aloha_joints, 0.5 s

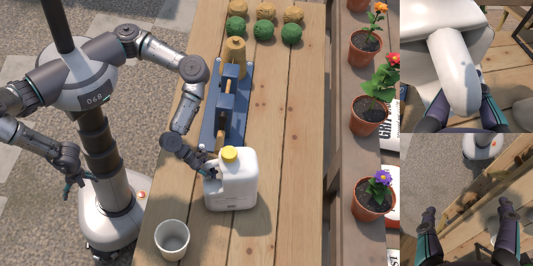R joints 147 30 21 124 -55 -45 -42, 284 -183 215, 0 0 -100, 0 100 0, 83, tips 0 -50 96, 8 49 97, -8 49 97. L joints 91 26 64 93 30 79 24, 479 159 172, 76 37 -53, 44 -90 0, 0, tips 0 -12 90, 8 13 90, -8 5 93. Torso joints 384. Camera 961 -319 1385, -43 37 -83, 64 77 1
[1.593, 0.452, 1.115, 1.628, 0.525, 1.384, 0.413, 0.00, 0.000, -0.012, 0.090, 0.008, 0.013, 0.090, -0.008, 0.005, 0.093, 2.573, 0.516, 0.359, 2.159, -0.953, -0.789, -0.731, 1.00, 0.000, -0.050, 0.096, 0.008, 0.049, 0.097, -0.008, 0.049, 0.097, 0.384]

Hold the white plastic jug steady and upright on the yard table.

[1.596, 0.458, 1.110, 1.613, 0.519, 1.365, 0.406, 0.00, 0.000, -0.021, 0.082, 0.008, 0.024, 0.080, -0.008, 0.018, 0.084, 2.574, 0.518, 0.358, 2.159, -0.954, -0.789, -0.733, 1.00, 0.000, -0.050, 0.096, 0.008, 0.049, 0.097, -0.008, 0.049, 0.097, 0.384]
